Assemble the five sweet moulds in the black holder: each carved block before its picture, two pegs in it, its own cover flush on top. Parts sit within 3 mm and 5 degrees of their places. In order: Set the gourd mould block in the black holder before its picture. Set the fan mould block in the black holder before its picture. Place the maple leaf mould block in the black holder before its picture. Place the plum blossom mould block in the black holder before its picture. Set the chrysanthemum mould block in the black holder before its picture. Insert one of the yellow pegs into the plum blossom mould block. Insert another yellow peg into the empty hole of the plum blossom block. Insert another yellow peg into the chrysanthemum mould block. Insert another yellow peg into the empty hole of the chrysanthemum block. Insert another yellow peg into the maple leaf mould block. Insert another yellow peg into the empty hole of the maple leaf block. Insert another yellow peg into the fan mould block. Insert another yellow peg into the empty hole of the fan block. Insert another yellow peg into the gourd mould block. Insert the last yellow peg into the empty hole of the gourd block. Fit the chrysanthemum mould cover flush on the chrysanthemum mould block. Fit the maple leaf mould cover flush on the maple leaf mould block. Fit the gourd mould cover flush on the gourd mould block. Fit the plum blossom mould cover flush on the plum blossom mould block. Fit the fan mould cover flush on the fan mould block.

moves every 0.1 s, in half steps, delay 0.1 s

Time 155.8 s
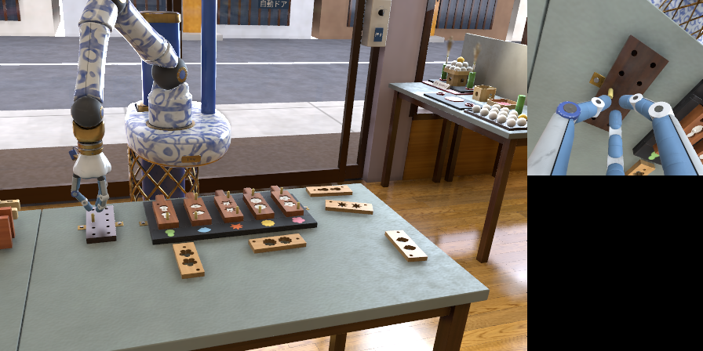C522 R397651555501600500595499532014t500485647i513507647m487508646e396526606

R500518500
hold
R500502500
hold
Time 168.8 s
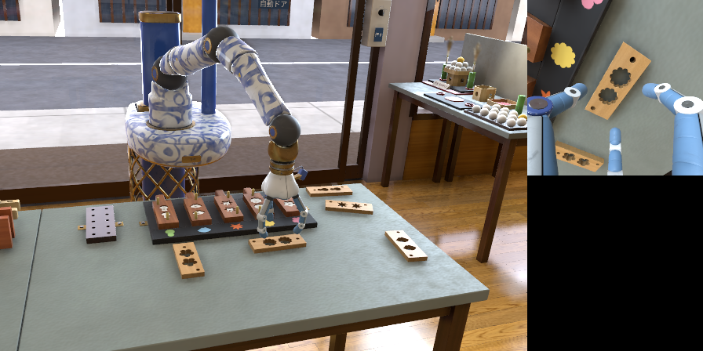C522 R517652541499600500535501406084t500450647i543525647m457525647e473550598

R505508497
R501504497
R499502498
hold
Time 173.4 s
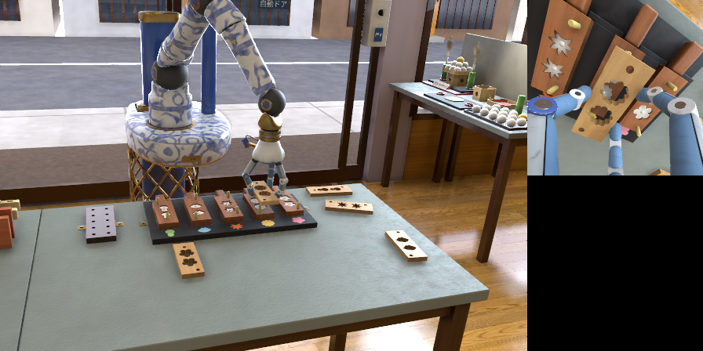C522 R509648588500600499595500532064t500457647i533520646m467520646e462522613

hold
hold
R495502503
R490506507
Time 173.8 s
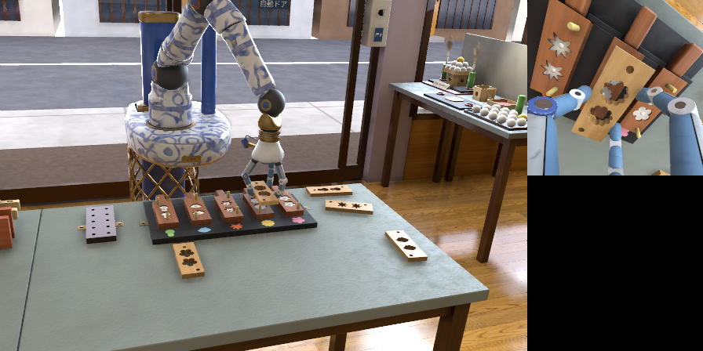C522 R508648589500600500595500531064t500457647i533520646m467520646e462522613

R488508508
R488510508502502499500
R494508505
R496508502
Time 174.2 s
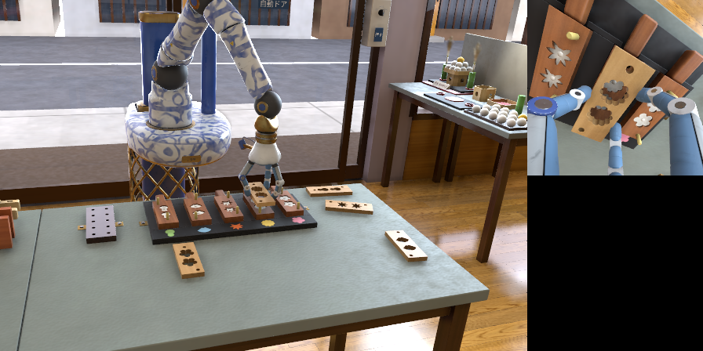C522 R506650590501600500595499531064t500457647i533520646m467520646e461522613

R500508500
R500508500
hold
hold
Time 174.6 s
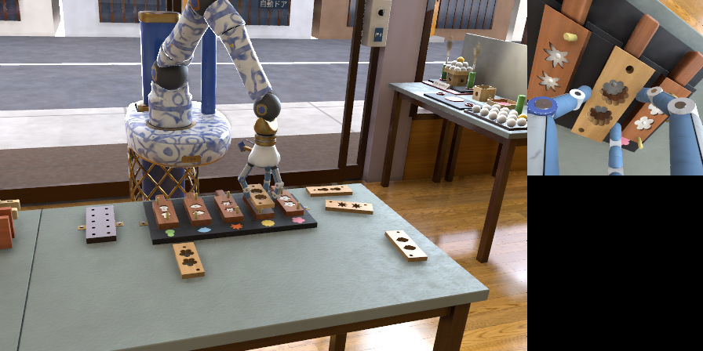C522 R506652590501600500595499530064t500457647i533520646m467520646e462523613

hold
R500506500t500521495i492487496m508487496
R500512500501500502500t500526492i485482493m515482493
R500514500t500527492i485482493
R500516500t500524493
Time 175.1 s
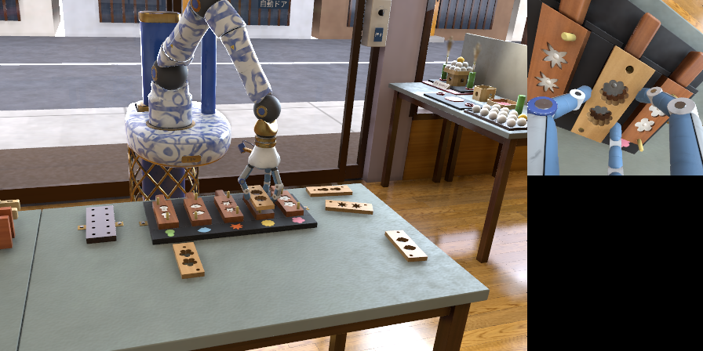C522 R506653590500600500595500530063t500457647i532519646m468519646e463524612

R500518500499498503500i487483494m512483494
R500518500498498505500i490483495m511482494
R500512500498500505500i482488493m519488493
R497508499
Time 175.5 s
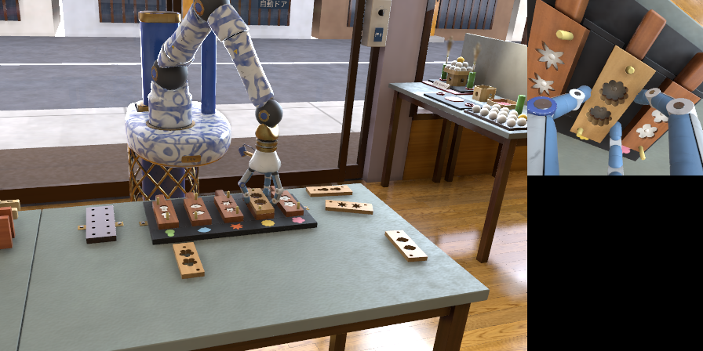C522 R506655590499600500595501531060t500457647i529519645m470518645e465526611

hold
R500504500
Rt500517496i492491496m508491496
Rt500506499i498496499m502496499
R500502500t500499500i501500500m499500500
R501500502t500499500i502500500m497500500
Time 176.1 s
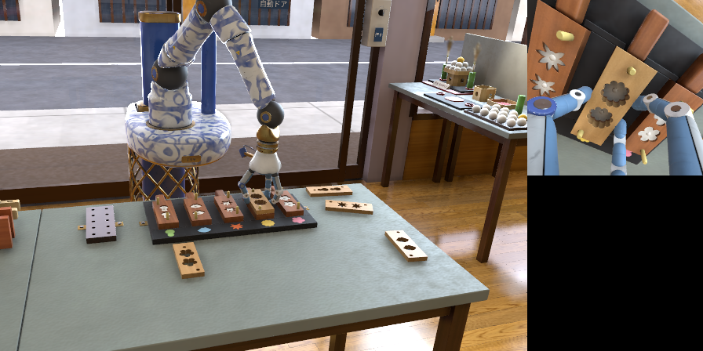C522 R506656590496600500595504531053t500457646i521521644m479521644e466527612

R500498500t500498500i503500500m497500500
R500488500t500498500i504501501m497501501
R503476501t500495500i509503501m491503501
R511464503t500489500i518505502m482505502
R524458508500496500500t500492500i516504502m484504502
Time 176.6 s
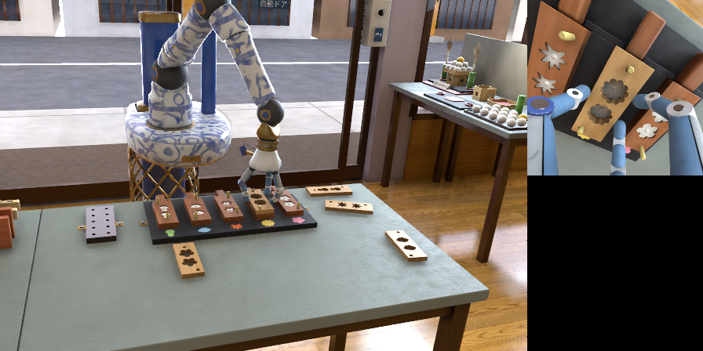C522 R506654590497600500595503531060t500454646i526522644m475522644e465525612

R555468514500486500500t500497500i512502501m488502501
R583480520500474500500t500503501i506500501m494500501
R596492525502458499500
R600498527504446498500t500503500
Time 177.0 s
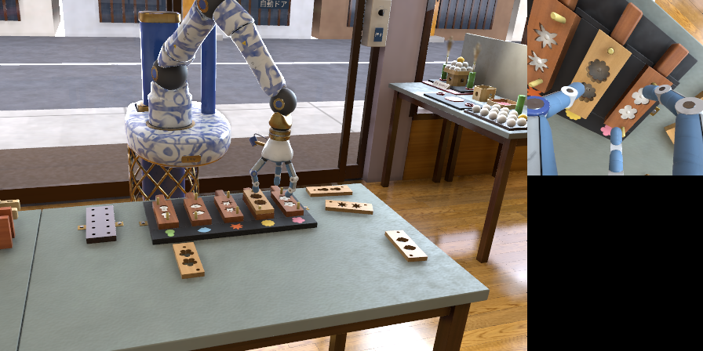C522 R517647593497600499592503540085t500447646i542526646m458526646e467525615

R601500526503440496500
R604500527501438497500
R602500528501436497500
R602500528501436497500
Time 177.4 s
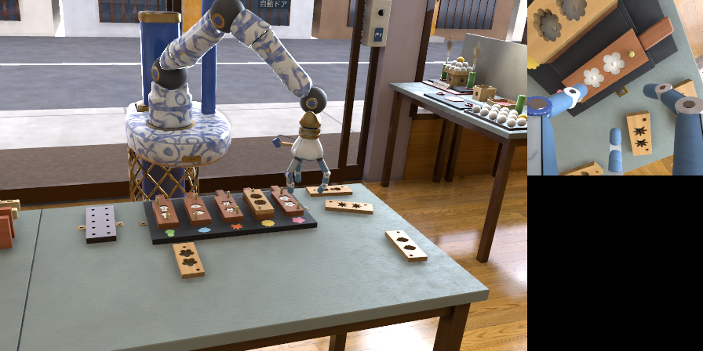C522 R538647599498600500567502574084t500450646i543525647m457525647e477534614

R601502526501438497500
R601508526500440496500
R592518525500448496500
R575528519501462497500
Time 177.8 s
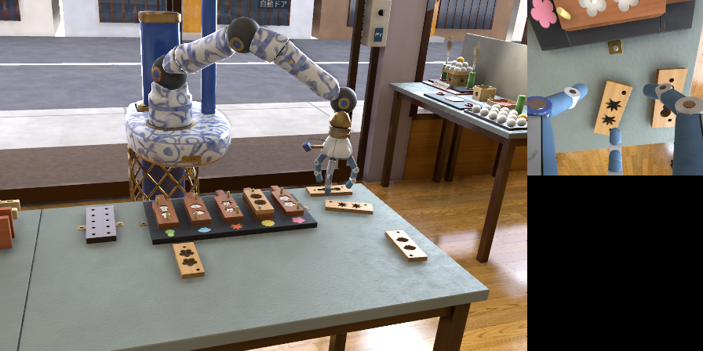C522 R560648605499600500528500596084t500450646i543525647m457525647e488547615

R549530513499476498500
R523524506
R505514502
R502508499501500497500
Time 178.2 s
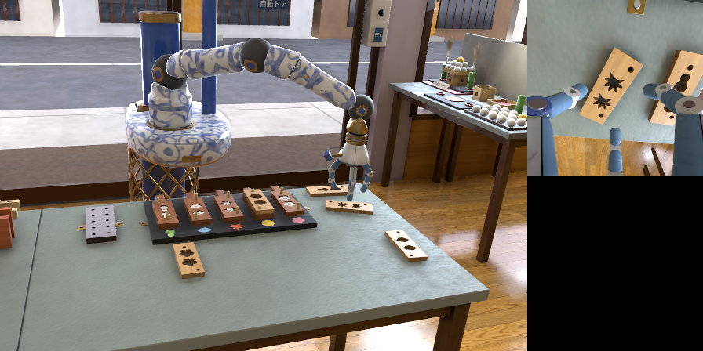C522 R571653608499600500509500600084t500450646i543525647m457525647e496560618

hold
hold
R498498501
hold
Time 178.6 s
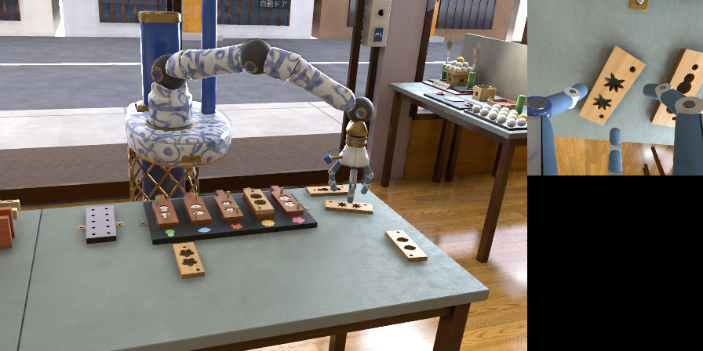C522 R571655608500600500509500600084t500450646i543525647m457525647e496560618

R500500500
R500508500
R500518500
R502532499
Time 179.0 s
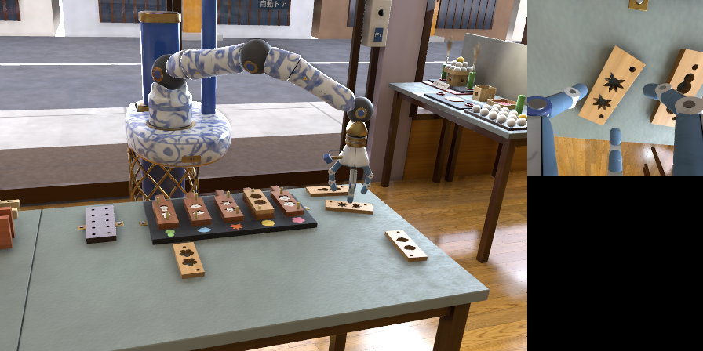C522 R571655608500600500509500600084t500450646i543525647m457525647e496560618

R504540498
R502536499
R500524500
hold
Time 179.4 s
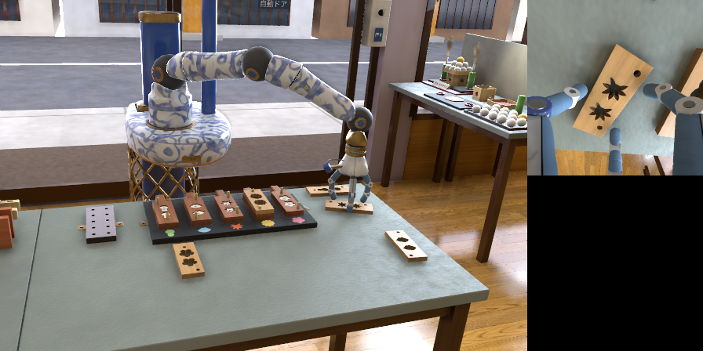C522 R571662608500600500509500600084t500450646i543525647m457525647e498565618

hold
hold
R499502498t500506500i495497500m505497500
R499504498t500511500i491494500m510494500
Rt500512500i490494500
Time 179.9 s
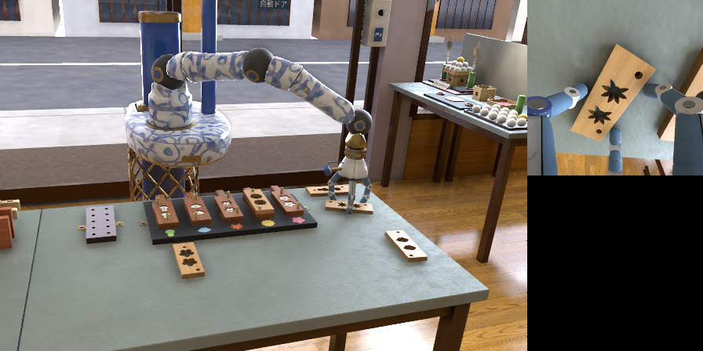C522 R571664608500600500509500600083t500451646i542525647m457525647e498566618

Rt500511500i490494500m510494500
Rt500501500i499499500m501499500
Rt500504499i496496499m505496499
Rt500508498i492493498m508493498
R500502500t500510498i490492498m510492498
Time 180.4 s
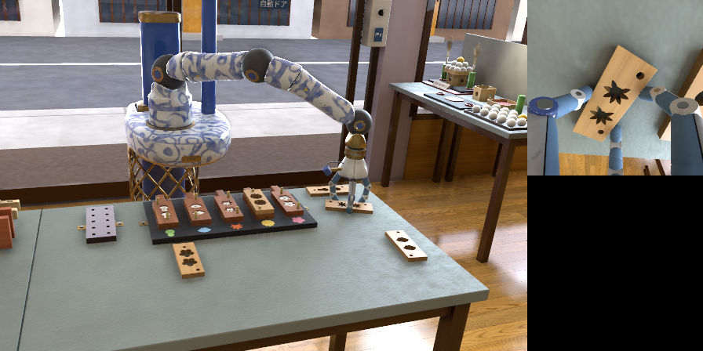C522 R571664608501600501509499600070t500458647i536522647m463523647e498566618

R500490500t500512498i490491498m510492498
R497474499
R489446497498502501500t500511498i494491498m505492499
R477428494498504501500i496491498m504492499
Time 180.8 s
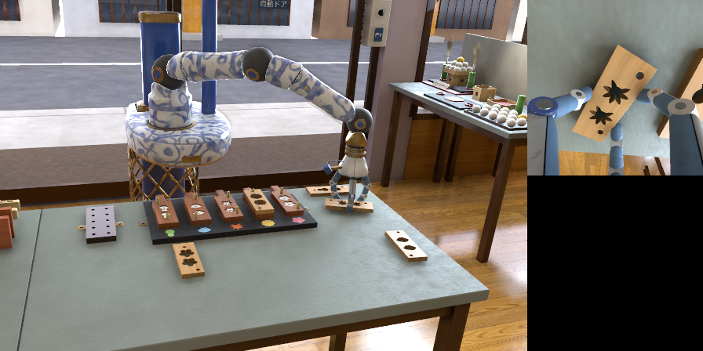C522 R571661608500600500509500600063t500458647i532521646m468521646e497564618

R444434484500512500500
R415452474500522500500m503491498
R396474468501536502500
R390488467501546502500i497490498m502491498
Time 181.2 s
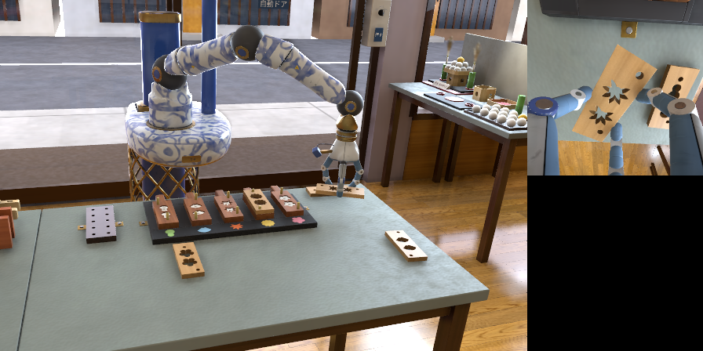C522 R561649604501600499517501598063t500458647i532521646m468521646e488548614

R390498467501550502500i493494498m507494498
R389500465501552502500
R389500465501554502500
R388500466501554502500
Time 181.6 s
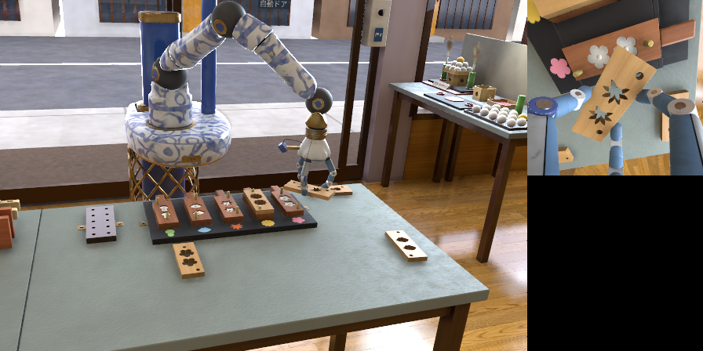C522 R538648597501600499550500587062t500457647i531521646m469521646e475534612

R391500469501554502500
R393498468501552502500i495492498m504493498
R392498466501550502500
R390500467500550500500
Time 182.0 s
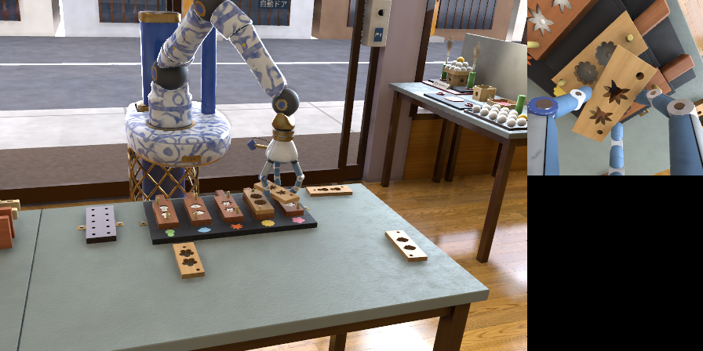C522 R515647590500600500579500561061t500458647i530521646m470521645e463525611

R397500470500540500500
R407502474501530502500
R431502480501516502500i497492498m503492499
R460502487501508502500
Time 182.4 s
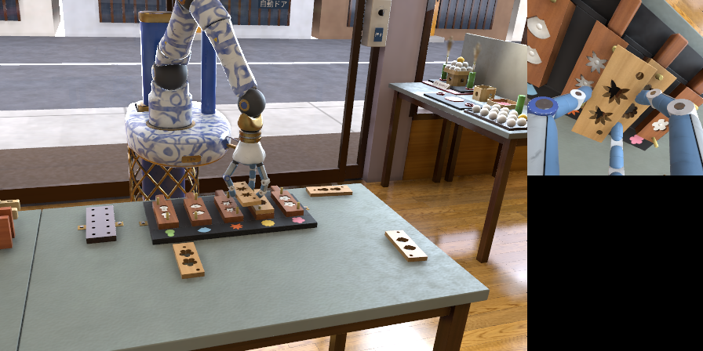C522 R494648583501600500594499535061t500457647i529521646m470521645e453520611

R481502494
R492502497
hold
hold
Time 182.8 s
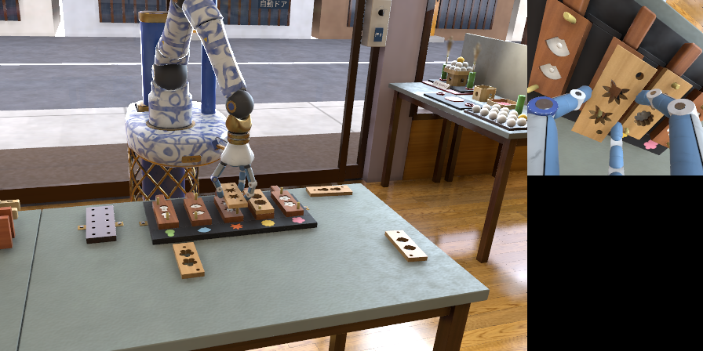C522 R488648581500600500595500531061t500457647i530521645m469520645e450519611

hold
R494502501498500501500i498491499m503492499
R488504504
R489506506499498503500
R489508506499498503500i494494498m505494498
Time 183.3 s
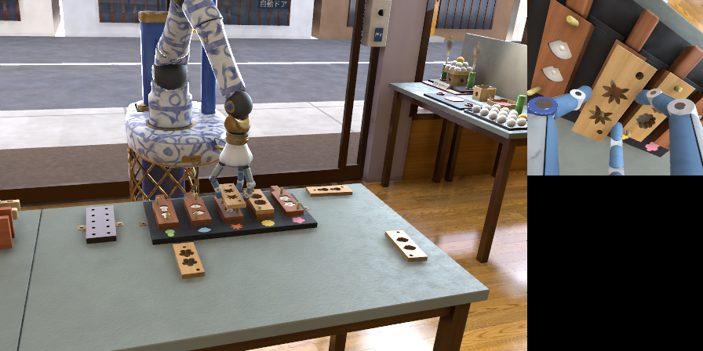C522 R486649582500600500595501531061t500457647i530520646m470520646e450519611

R493508504
R498506501
R500508500
R499508498
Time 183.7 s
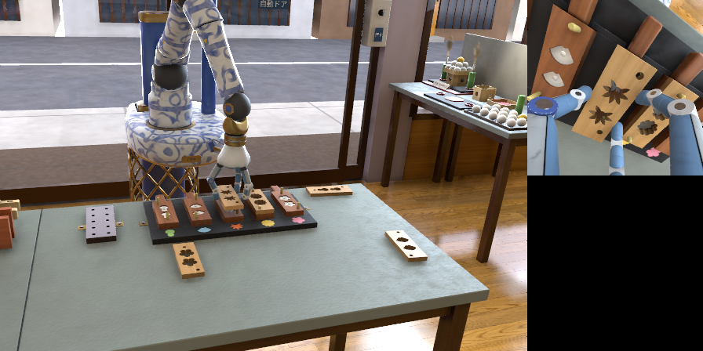C522 R485650582498600499595502532060t500457647i529521645m470521645e451519611

R499504498
hold
hold
R500500500i496492499m503494499
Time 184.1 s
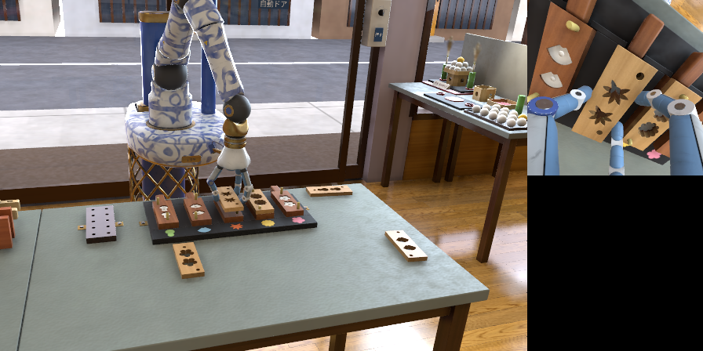C522 R485652582498600499595502532060t500458647i529521645m471521645e451520610

Rt500514497i494491498m506492498
R500506500498500501500t500521495i486486495m514487495
R500510500t500523493i483485493m517486493
R500516500499500503500t500524493i484485493
R500518500499500503500i489485494m511486495
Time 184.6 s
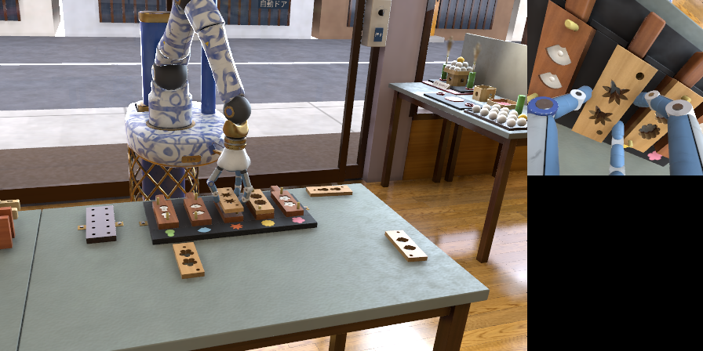C522 R485653582498600499595502532054t500458647i524520645m475520644e452520610

R500518500497500504500i492484495m507485496
R500516500497500506500
R500512500i494483496m506484496
hold
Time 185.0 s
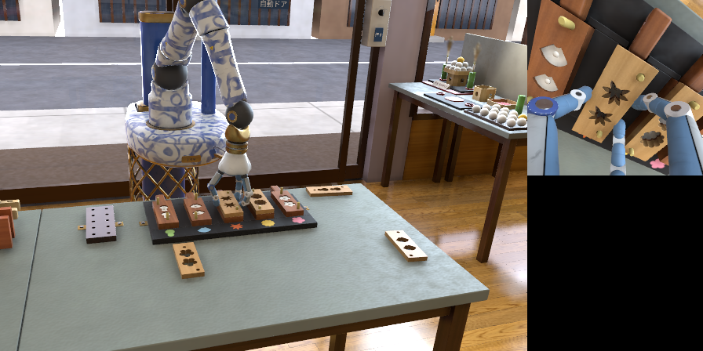C522 R485656582496600498595505532051t500458647i521520643m478520644e456523610

hold
R498504501t500518496i493490497m506491498
Rt500506499i499495499m501496499
R498502501t500499500i501500500m499500500
R498498501t500499500m499500500
R498492501t500498500i502500500m498500500
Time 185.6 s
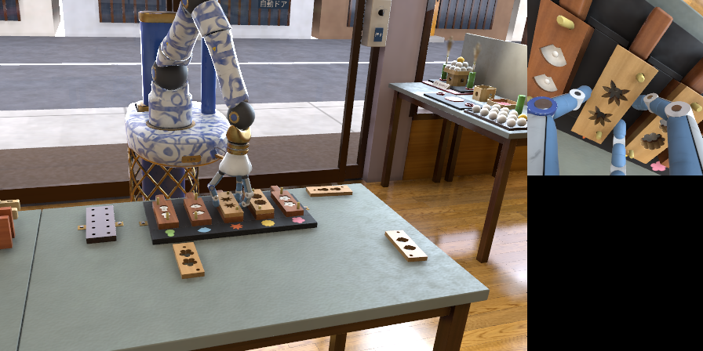C522 R485656582494600497594506532054t500456647i522521644m478521643e457523610

R498486501t500498500i503500500m497500500
R497476499503500494500t500495500i508502501m492502501
R497472499505500488500i514504502m486504502
R499480498504500491500t500499500i514502503m487502503
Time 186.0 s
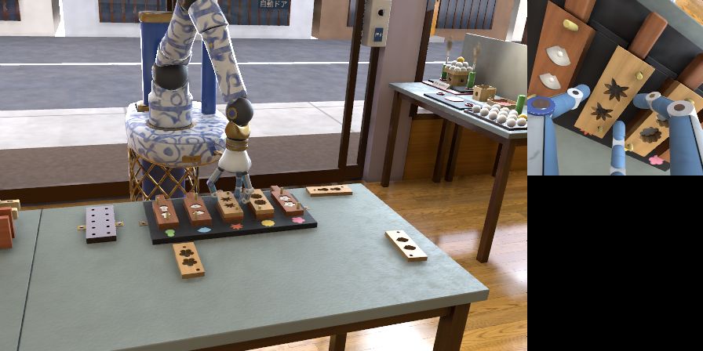C522 R485653582497600498595503532062t500452647i527522644m473522644e454521610

R502492499503500496500t500502500i509500502m491500502
Rt500504500
hold
R498500501t500503500i498498500m502498500
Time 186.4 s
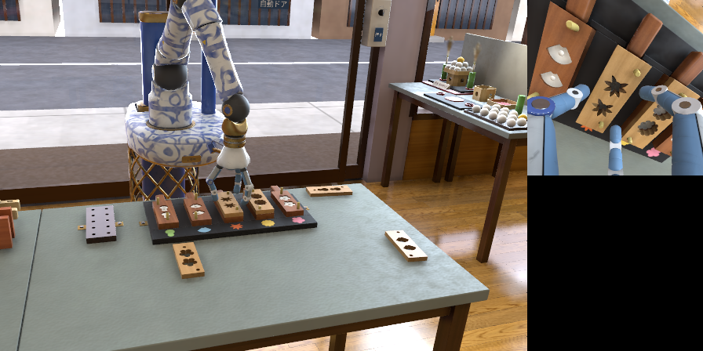C522 R485651582500600500595500532074t500454647i538523647m462523646e450520610

R496500500t500507500i493495500m507495500
R495500498t500512500i490493500m510494500
Rt500512500i490493500m510494500
R498500501t500513500i490494500m510494500
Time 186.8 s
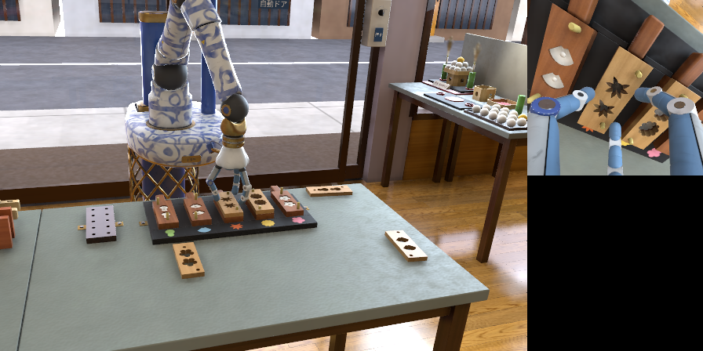C522 R484651582500600500595500532057t500463647i531518647m469518647e450520610

Rt500505498i494496498m506496498
Rt500502500i499499500m501499500
Rt500502500i498499500m501499500
Rt500510498i490495497m510495497
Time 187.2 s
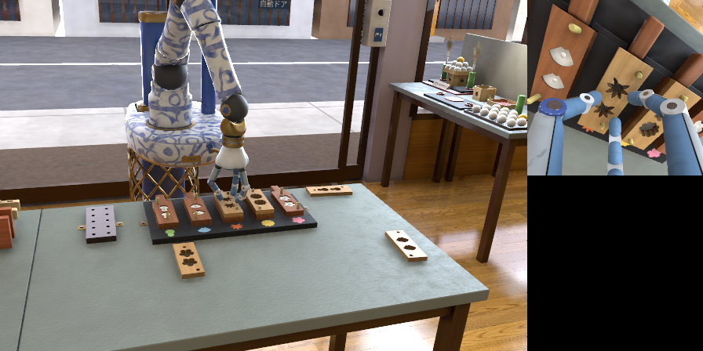C522 R484651582500600500595500532041t500471646i525514646m475514646e450519610

Rt500501500i499500500m501500500
R500500500t500504499i496498499m504498499
R500502500t500497501i504502502m497502502
R500506500
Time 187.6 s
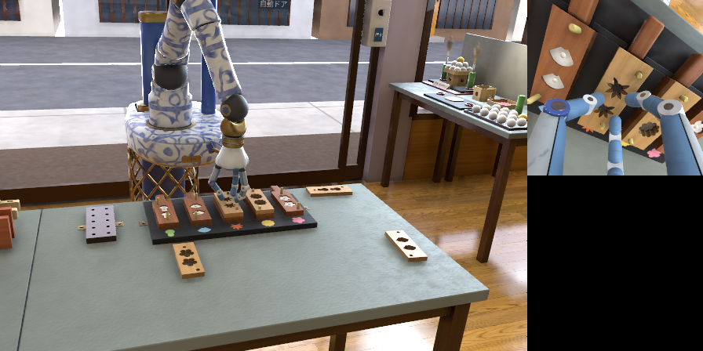C522 R484651582500600500595500532032t500476646i520512645m479512645e450519610

R500512500
R500514500
R500514500
R500518500m499501501
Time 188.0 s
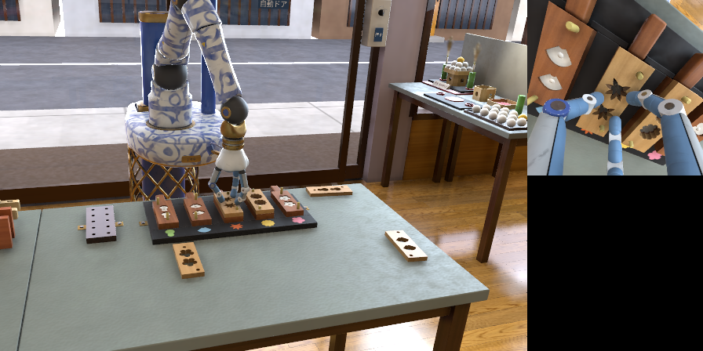C522 R484653582500600500595500532036t500474646i523513646m478513646e450520609

R500520500
Rt500499501
Rt500502500i498499500m502499500
Rt500506499i492496498m507496498
R498516501t500507498i490495497m509495497
R500506500t500500499i499500499m501499499
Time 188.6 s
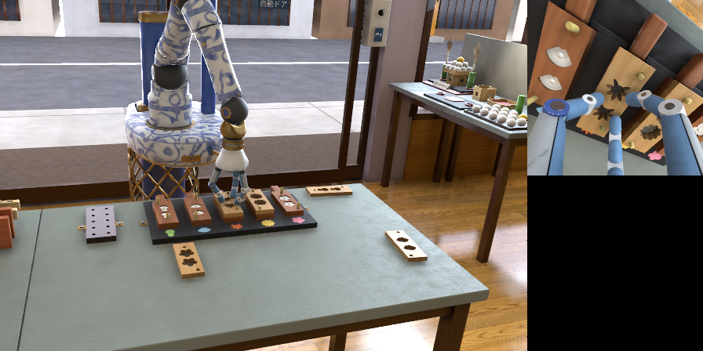C522 R484653582500600499595500532034t500475646i521512645m479512645e451521609

R503494501t500484502i516509503m484509503
R503480501t500474502i527515503m473515503
R505470504t500477501i523513502m476514502
R527468517500504500500
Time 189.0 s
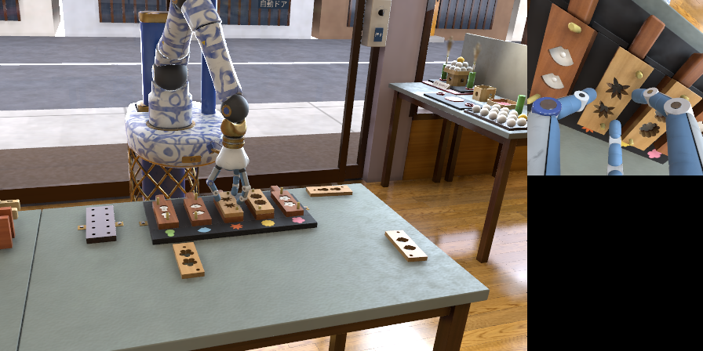C522 R484651582500600500595501532064t500458647i534519647m466519647e450520610

R553474533500510500500t500495500i506504500
R577482548500524500500
R589492555500540500500
R595498557500554500500
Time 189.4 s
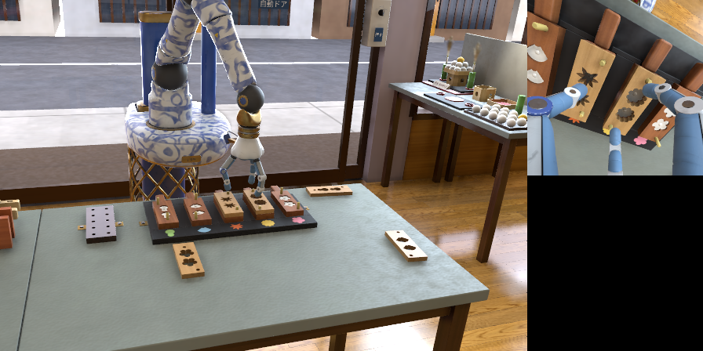C522 R496646590499600500598501520084t500450647i543525647m457525647e454517616

R596500559499564498500
R594500559499570498500
R596500559499574498500
R596500559500574500500
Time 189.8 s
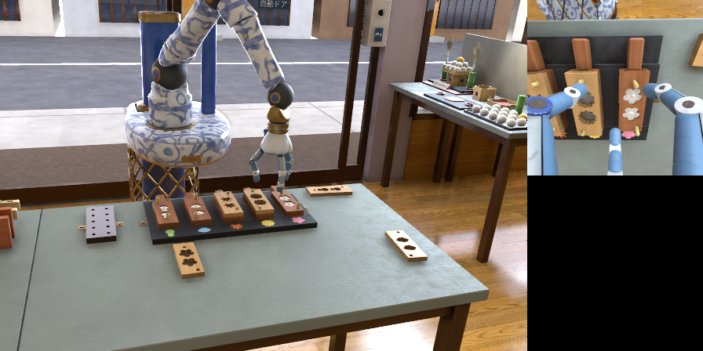C522 R516646602499600500596500473084t500450647i543525647m457525647e468519624

R596498559500574500500
R596500559499572498500
R594500559499572498500
R594502559499570498500
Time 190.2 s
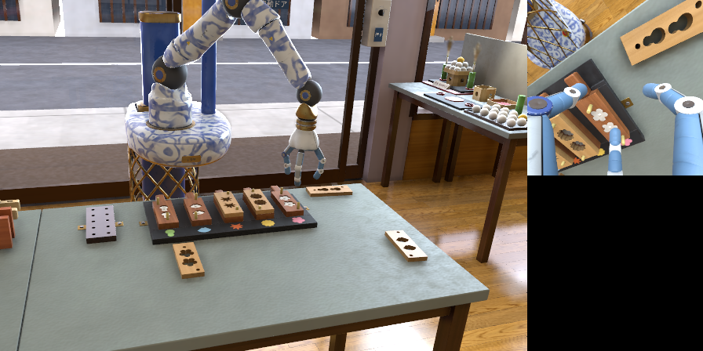C522 R537646615499600500569500428084t500450647i543525647m456525647e482524634

R593506558499566498500
R586520552499554498500
R575534545499540498500
R546538528499524498500
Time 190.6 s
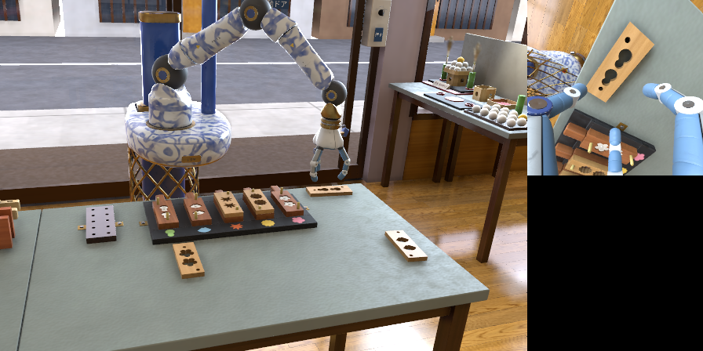C522 R555649627499600500532500405084t500450647i543525647m456525647e493533644

R520530512
R505518502501504497500
R500510500
R499504498
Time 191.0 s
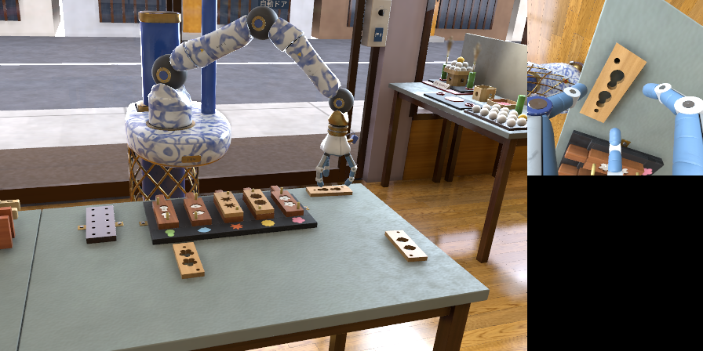C522 R560654630500600500524500403084t500450647i543525647m456525647e498540647

hold
hold
hold
R500508500
R503518501
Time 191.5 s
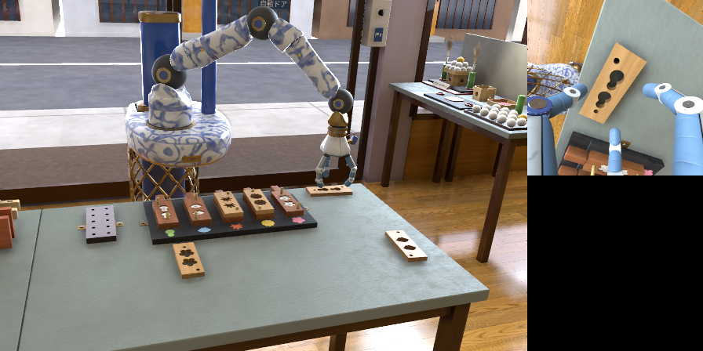C522 R560654629500600500524500403084t500450647i543525647m456525647e498540646

R503530501
R503538501
R501534502
R500524500
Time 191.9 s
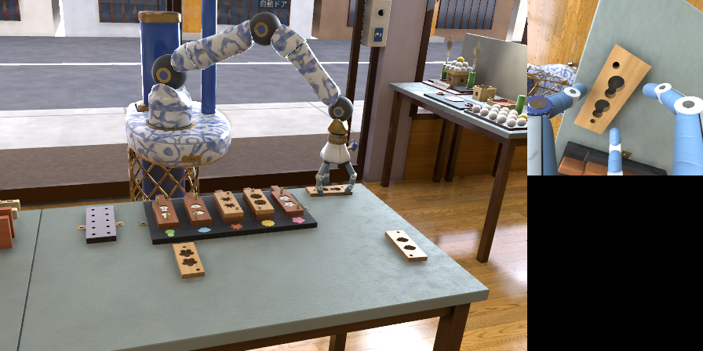C522 R560661630500600500524500403084t500450647i543525647m456525647e501544646

R500510500
hold
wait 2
Rt500506500i495497500m505497500
R500500500t500511500i490494500m510494500
